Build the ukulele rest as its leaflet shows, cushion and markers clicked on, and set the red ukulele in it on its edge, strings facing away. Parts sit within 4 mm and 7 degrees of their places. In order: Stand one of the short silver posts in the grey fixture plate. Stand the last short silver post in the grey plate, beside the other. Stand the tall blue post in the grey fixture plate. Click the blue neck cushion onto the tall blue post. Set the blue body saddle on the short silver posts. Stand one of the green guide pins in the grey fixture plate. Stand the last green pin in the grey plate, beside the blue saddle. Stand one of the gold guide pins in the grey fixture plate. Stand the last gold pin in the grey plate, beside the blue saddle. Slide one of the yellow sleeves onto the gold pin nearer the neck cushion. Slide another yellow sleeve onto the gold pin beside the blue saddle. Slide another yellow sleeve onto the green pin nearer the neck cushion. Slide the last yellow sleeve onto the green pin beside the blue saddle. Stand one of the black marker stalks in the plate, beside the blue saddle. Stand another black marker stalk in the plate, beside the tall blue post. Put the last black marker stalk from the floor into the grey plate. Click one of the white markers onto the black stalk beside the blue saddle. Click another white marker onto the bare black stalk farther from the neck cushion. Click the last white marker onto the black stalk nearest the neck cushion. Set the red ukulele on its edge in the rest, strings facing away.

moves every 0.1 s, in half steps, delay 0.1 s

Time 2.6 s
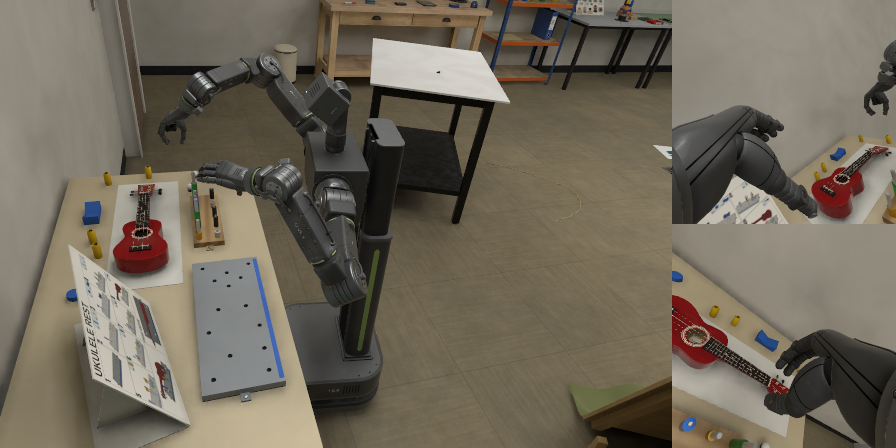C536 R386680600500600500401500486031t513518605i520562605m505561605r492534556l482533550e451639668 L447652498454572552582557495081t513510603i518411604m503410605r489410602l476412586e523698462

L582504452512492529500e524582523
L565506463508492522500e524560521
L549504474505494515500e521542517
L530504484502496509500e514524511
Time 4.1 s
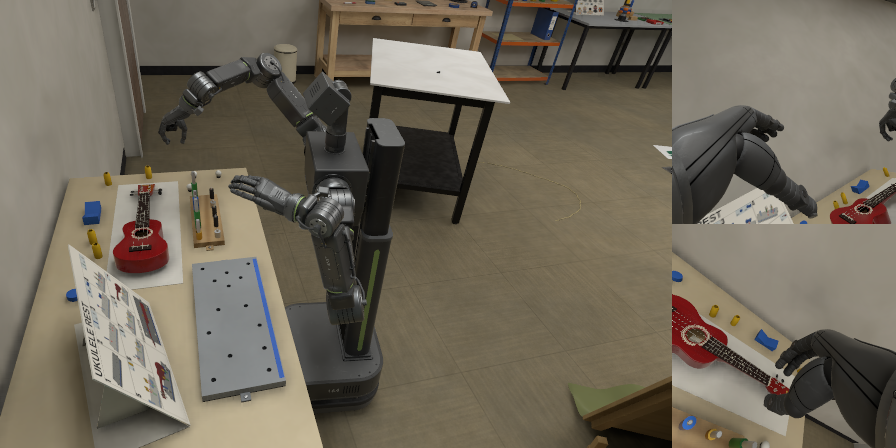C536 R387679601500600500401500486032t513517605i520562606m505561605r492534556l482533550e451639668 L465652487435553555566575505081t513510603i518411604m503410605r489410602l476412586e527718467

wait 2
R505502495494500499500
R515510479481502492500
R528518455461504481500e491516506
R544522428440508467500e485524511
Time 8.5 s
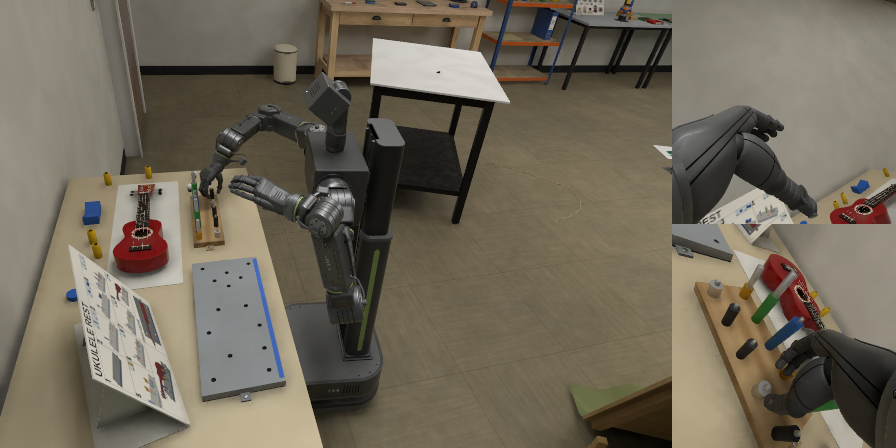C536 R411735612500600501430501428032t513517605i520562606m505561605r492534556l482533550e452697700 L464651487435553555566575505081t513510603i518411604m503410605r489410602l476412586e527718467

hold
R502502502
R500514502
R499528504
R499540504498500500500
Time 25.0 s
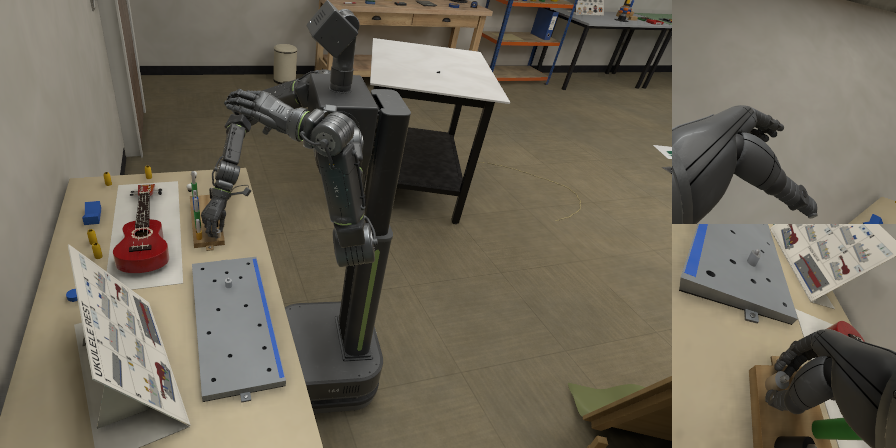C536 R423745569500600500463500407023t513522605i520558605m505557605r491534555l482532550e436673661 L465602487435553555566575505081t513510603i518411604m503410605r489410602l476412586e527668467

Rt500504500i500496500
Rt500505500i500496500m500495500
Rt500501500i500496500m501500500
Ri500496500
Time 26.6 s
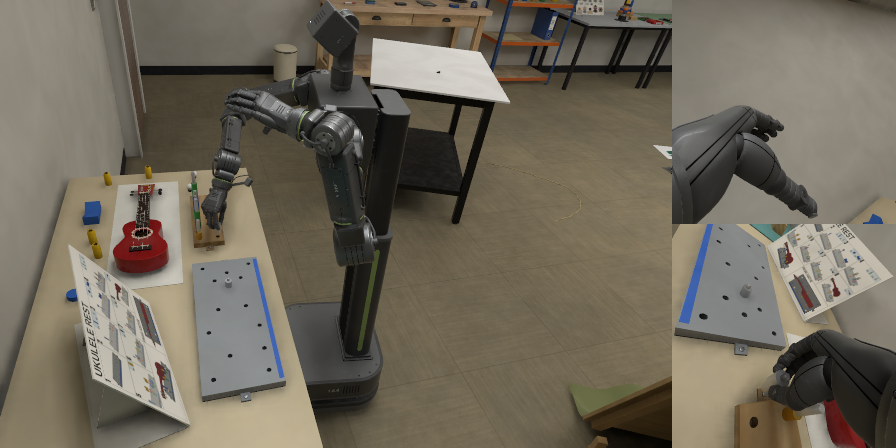C536 R427730558500600500465500406012t513528604i520553605m505552605r492533550l482533545e432666655 L465602487435553555566575505081t513510603i518411604m503410605r489410602l476412586e527668467

R543488386500490500500t501515495i498492497m500492497r500501498
R542500390500490502500t501517494i498491497l500501499e509510390
R539510394498490502500t501519493i498490496m500491496r500501499e517512391
R534520407498492502500t502520493m500490496r500501499e525520403
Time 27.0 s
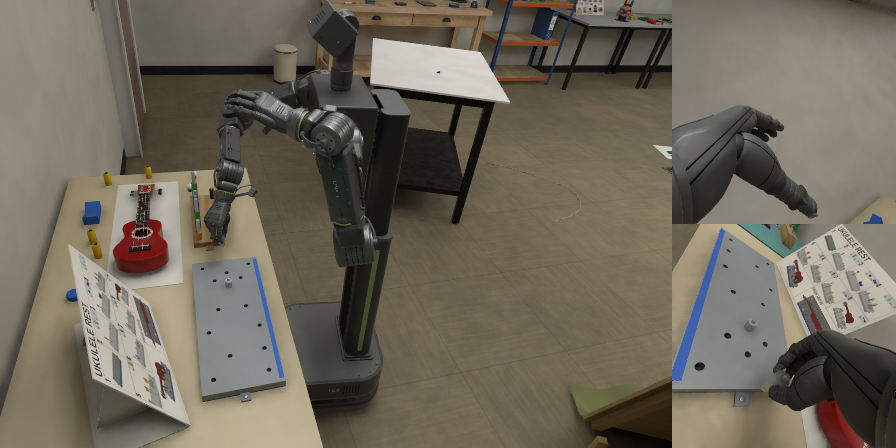C536 R434728538500600501471501404012t512528604i520553605m505552605r492534548l482534543e432668636 L465602487435553555566575505081t513510603i518411604m503410605r489410602l476412586e527668467

R528530424498494502500e534540426
R521534449r500501499e535546450
R512534474e530544474
R506526493e521532490
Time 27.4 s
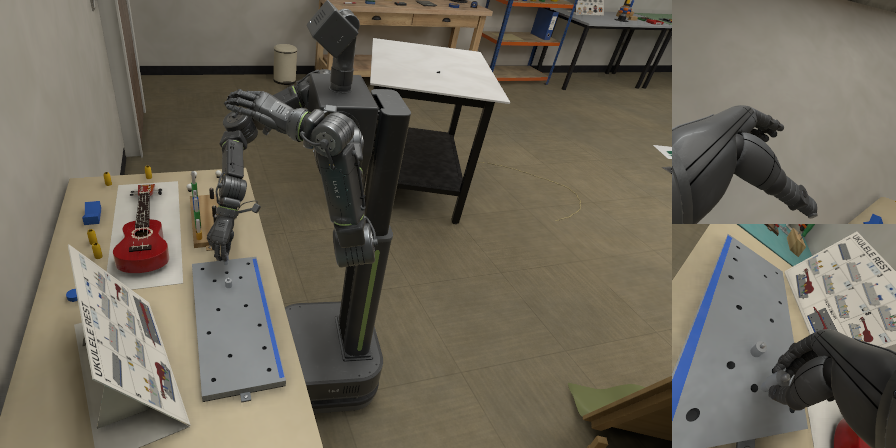C536 R439734525500600500475500403012t512528604i520553605m505552605r492535547l482535543e437673622 L465602487435553555566575505081t513510603i518411604m503410605r489410602l476412586e527668467

hold
R502506502t501513495i499493498m500493497r499501500
hold
hold
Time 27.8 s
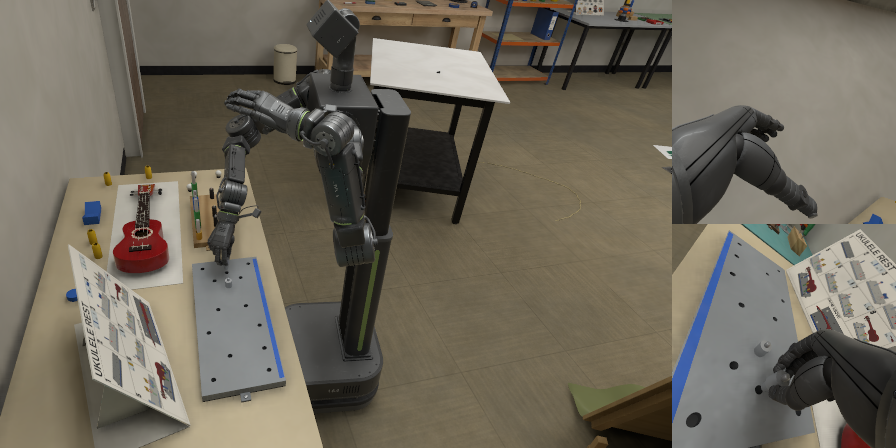C536 R439736524500600500474500403012t512528604i520553605m505552605r492536547l482535543e439677621 L465602487435553555566575505081t513510603i518411604m503410605r489410602l476412586e527668467

hold
R503500503
R503504503498500502500e506514501
R503508503e511522504
R503512503497500503500e515526505
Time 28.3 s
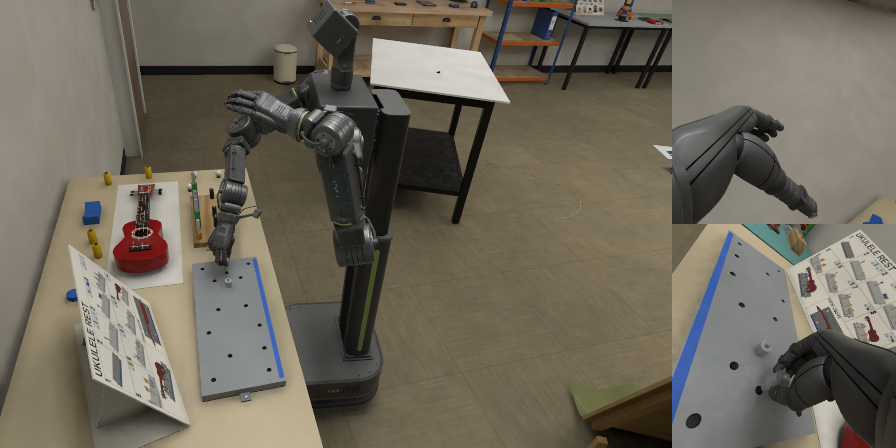C536 R439737524500600499475499403012t512527604i520553605m505552605r491536547l482535543e439677621 L465602487435553555566575505081t513510603i518411604m503410605r489410602l476412586e527668467

R503512505e516524503
R503514503e516524503
R502512502e514522501
R502514502e514520501
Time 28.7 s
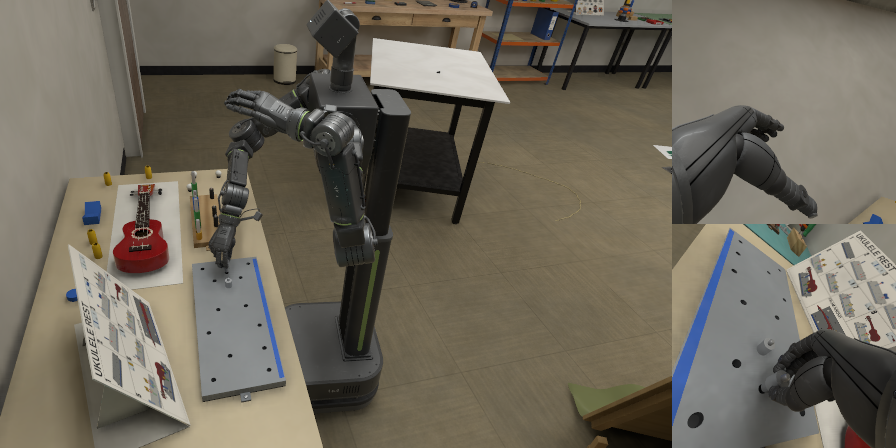C536 R439739524498600498475498403012t512527604i520553605m505552605r491536547l482535543e442682622 L465602487435553555566575505081t513510603i518411604m503410605r489410602l476412586e527668467

R502512502e513518499
R502514502
R502512502
R502512502
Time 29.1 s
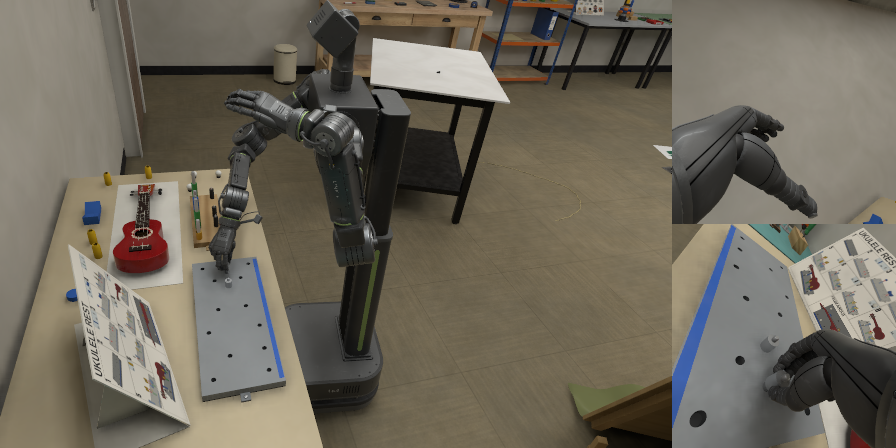C536 R439742524498600498475498403012t512527604i520553605m505552605r491536547l482535543e444685622 L465602487435553555566575505081t513510603i518411604m503410605r489410602l476412586e527668467

R502512502
R502512502
R502510502
hold
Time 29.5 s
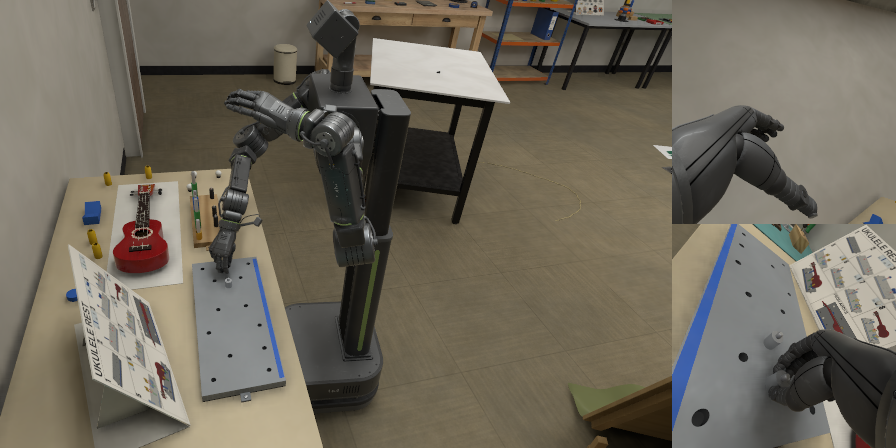C536 R439744524498600498475498403012t512527604i520553605m505552605r491536547l482535543e445686622 L465602487435553555566575505081t513510603i518411604m503410605r489410602l476412586e527668467

hold
Rt501516495i498492498m500492497
Rt501518494i498491497m500491496
Rt501520493i498490497m500490496
R502500502t501510497i500495498m500495498
R502498502t501500500i501500500m500500501
Rt500499500i500501500m500501500
R502496502t500498500i500502500m500502500
R502494502t500498500i500502500m500502500
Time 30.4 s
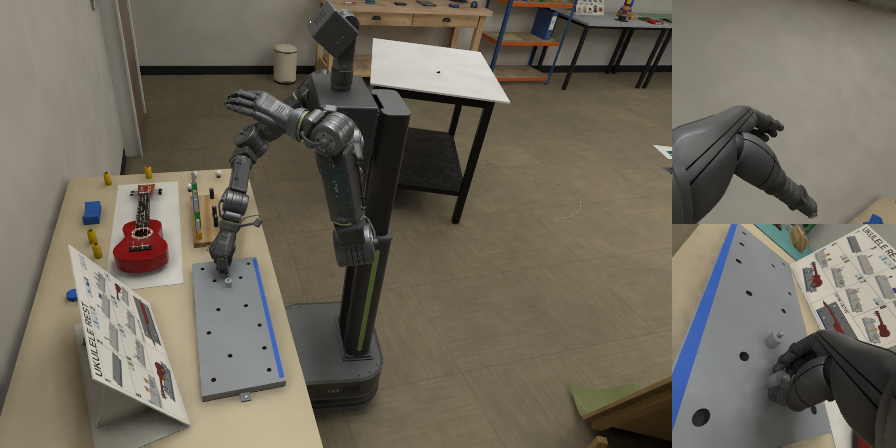C536 R439745524498600498475498403015t512526605i520554605m505553606r491536547l482535543e445686622 L465602487435553555566575506081t513510603i518411604m503410605r489410602l476412586e527668467

Rt500498500i500503500m500503500
R502482502t500493500i500507500m500507500r500498502l500500502
R502464502i500506500r500498503l500499503
R503434505r500498506l500498505
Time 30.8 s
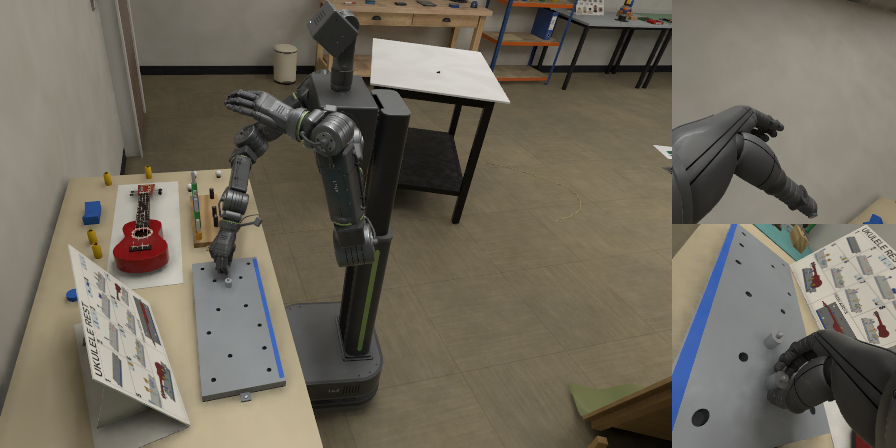C536 R439744524498600498475498403021t512523605i520557605m505557605r491536547l482535543e445686622 L465602487435553555566575505081t513510603i518411604m503410605r489410602l476412586e527668467

R503404507
R504388519500498500500t501499500l500500503
R507382534500496500500r500500502l501500501e461450530
R512398550l501500501e464454543
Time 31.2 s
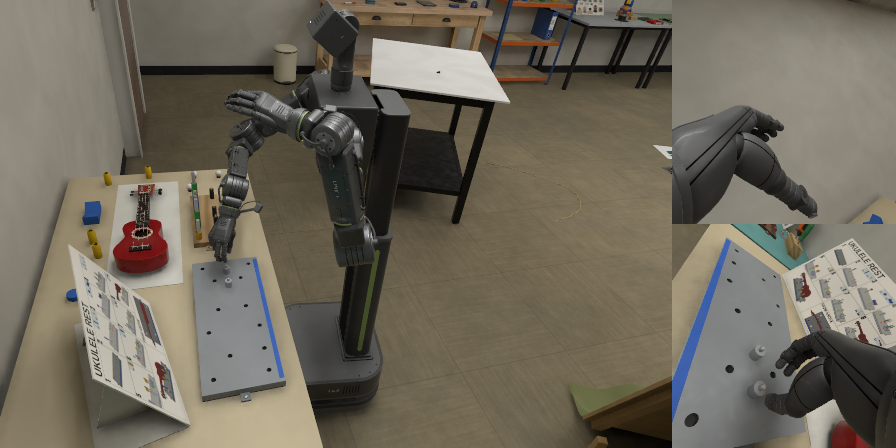C536 R439729525498600498475497403031t512518604i520561605m505561605r491534553l481533548e441681624 L465602487435553555566575506081t513510603i518411604m503410605r489410602l476412586e527668467

R515422563500496498500t500499500r500500502l501500501
R515450563500496498500m501501500
R513474554500496498500l500500501
R510488537500496500500
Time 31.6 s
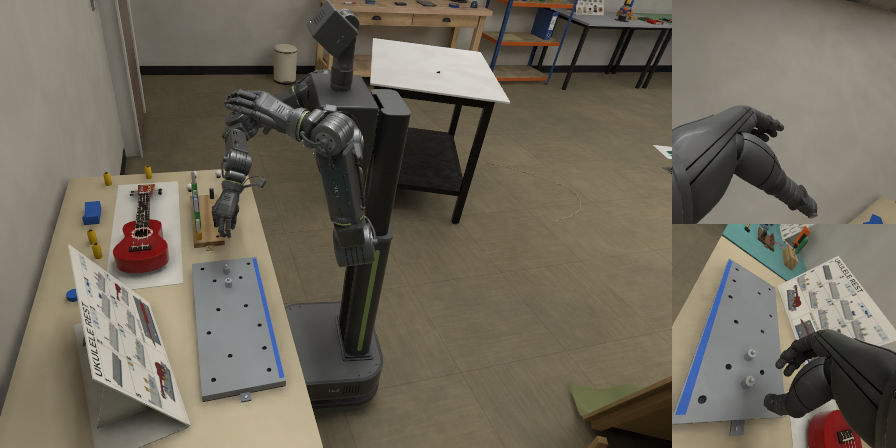C536 R441714535498600497477497403032t513517604i520561605m505561605r491534555l482533549e435675633 L465602487435553555566575505081t513510603i518411604m503410605r489410602l476412586e527668467

hold
hold
hold
R502500502
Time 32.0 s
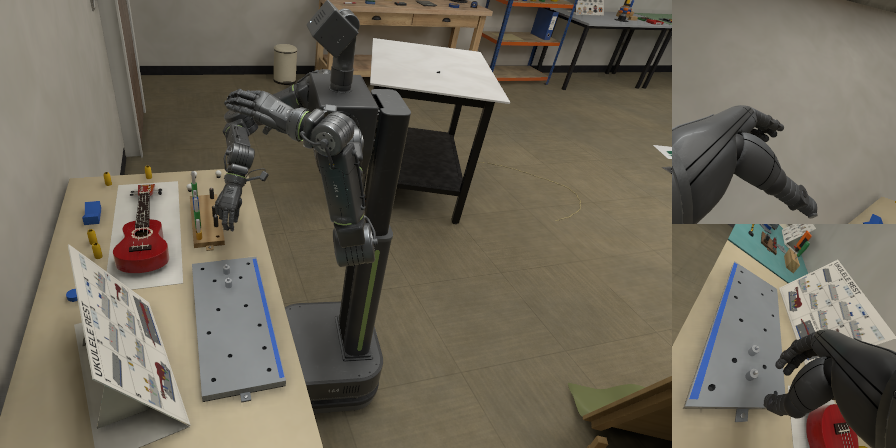C536 R442713539498600497479497402032t513517604i520561605m506562605r491534555l482533550e435675637 L465602487435553555566575505081t513510603i518411604m503410605r489410602l476412586e527668467

hold
hold
hold
B503501507
B508502518
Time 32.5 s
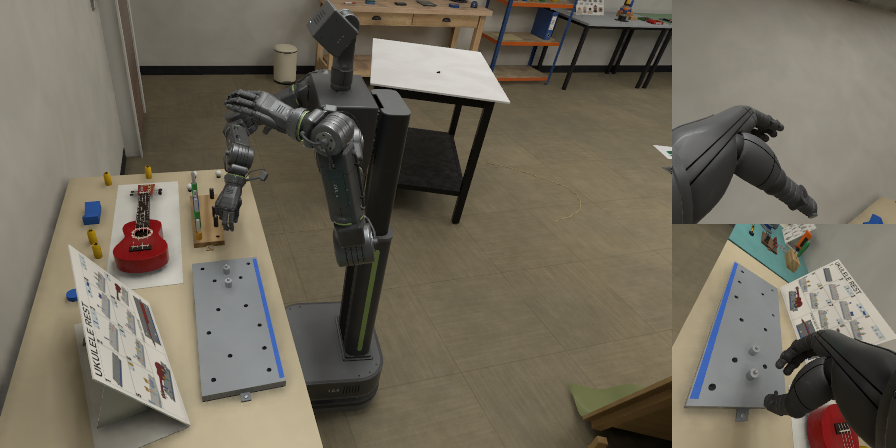C536 R442713539498600497479497402032t513517604i520561605m506562605r491534555l482533550e435675637 L465602487435553555566575506081t513510603i518411604m503410605r489410602l476412586e527668467

B514503531
B519504543
B524505553
B527507562
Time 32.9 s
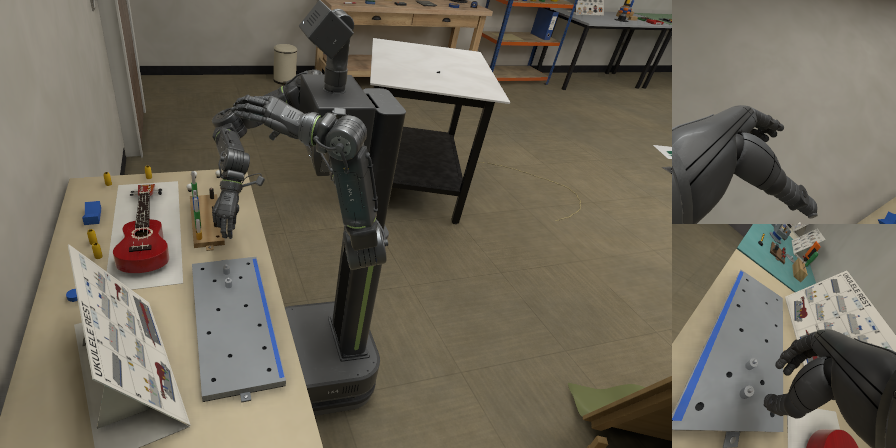C536 R442713528498600497489497401032t513517604i520561605m506562605r491534555l482533550e426675627 L470602479430553548565575512081t513510603i518411604m503410605r489410602l476412586e532668465

B530508569
B532508574
B534508577
L501498504 B534509577
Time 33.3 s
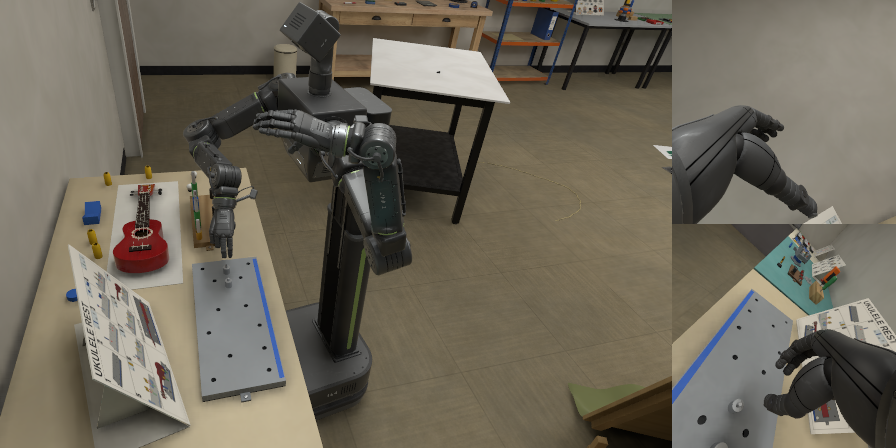C536 R445713506499600497510497401032t513517604i520561605m506562605r491534555l482533550e409675600 L483602463422553532561575526081t513510603i518411604m503410605r489410602l476412586e546668463

B533509574
B531508570
B528507563
R501498504500500500500 B524506555
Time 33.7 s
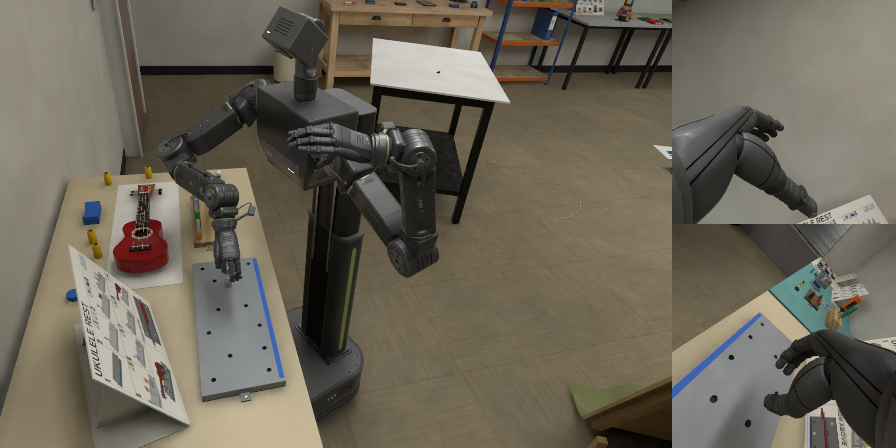C536 R453713483500600497532497405032t513517604i520561605m506562605r491534555l482533550e397675568 L499602450417553514554575539081t513510603i518411604m503410605r489410602l476412586e561668464

B519505545
B514503533
B509502520
hold
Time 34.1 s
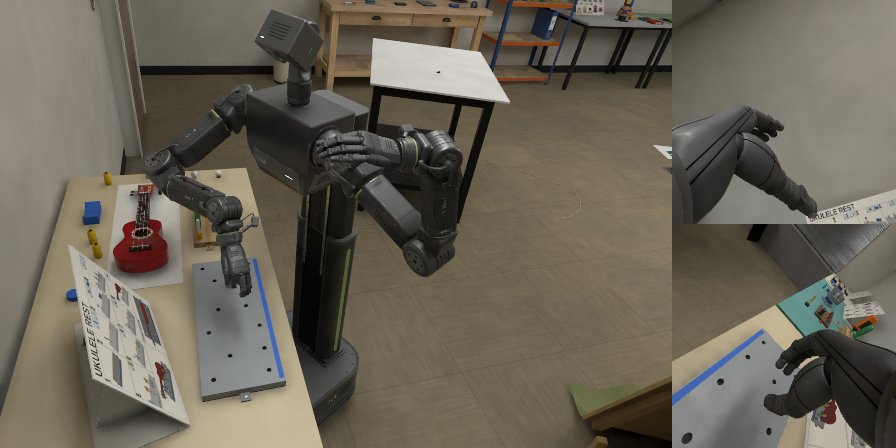C536 R460713472500600497543498410032t513517604i520561605m506562605r491534555l482533550e394675546 L509602444415553504549575545081t513510603i518411604m503410605r489410602l476412586e570668467

hold
hold
hold
hold
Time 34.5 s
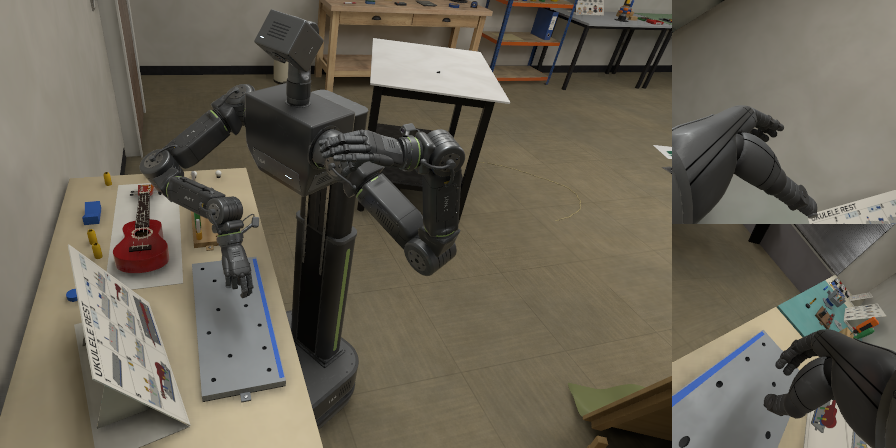C536 R460713472500600497543497410032t513517604i520561605m506562605r491534555l482533550e394675544 L510602445415553503549575545081t513510603i518411604m503410605r489410602l476412586e571668467

R498498502
R483488511
R465476521500498500500
R437470536500496500500
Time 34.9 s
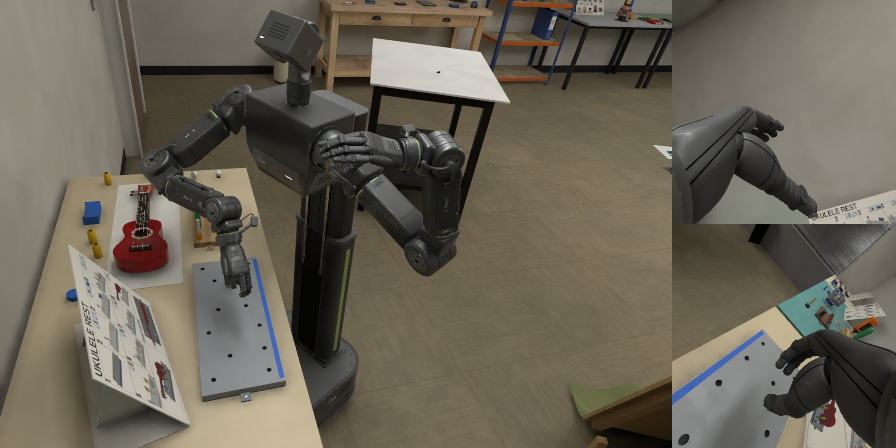C536 R459712472500600497543497410032t513517604i520561605m506562605r491534555l482533550e393674545 L510602444415553503549575545081t513510603i518411604m503410605r489410602l476412586e571668467

R414470549500494500500
R399476562500492500500
R393480571502492500500
R392484577502492500500
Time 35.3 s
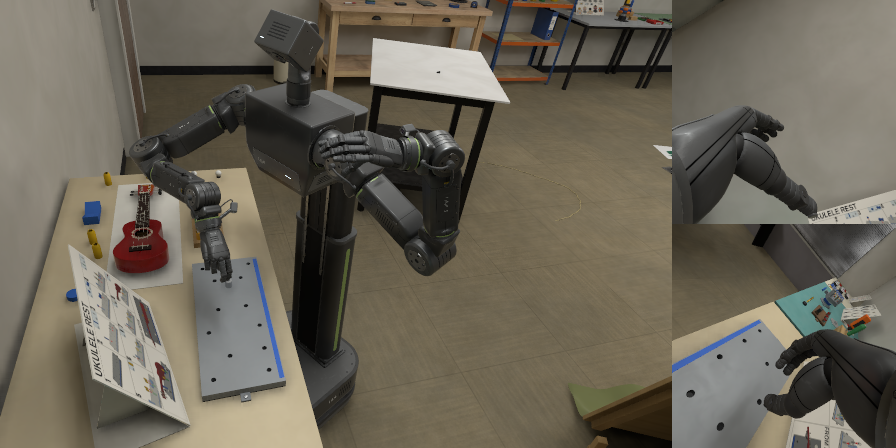C536 R444708481500600497547497412032t513517604i520561605m506562605r491534555l482533550e383670555 L510602444415553503549575545081t513510603i518411604m503410605r489410602l476412586e571668467

R395486582502490500500
R399488589502490500500e456462619
R404490594502490500500e466460622
R409492599502490500500e475458628
